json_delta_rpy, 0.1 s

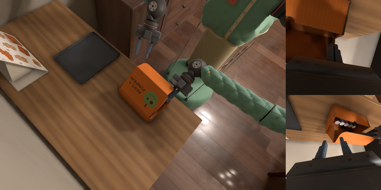R 637 -189 198, 61 24 -76, -47 88 -10, 41. L 692 42 114, 91 -5 -41, 5 100 -1, 2. Base. Camera 1078 120 866, -38 -21 -90, -67 74 11

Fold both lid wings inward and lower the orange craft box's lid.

{"right": {"position": {"x": 3.3, "y": 4.0, "z": 6.5}, "rotation": {"roll": -0.6, "pitch": 2.4, "yaw": 3.3}, "grip": 0.44}, "left": {"position": {"x": 0.2, "y": 0.3, "z": -0.2}, "grip": 0.00}}
